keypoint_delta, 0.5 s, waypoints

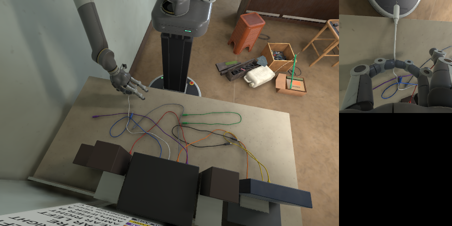R -241 824 532, 29 94 -16, 92 -32 -21, 0, tips 0 -12 158, 30 95 176, 0 6 160, -30 95 176. Base. Camera 863, 0 90 43, 100 0 0

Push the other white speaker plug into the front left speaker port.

R433506470508498497508497497t500514491i500499500m500478484r500499500 B500500500
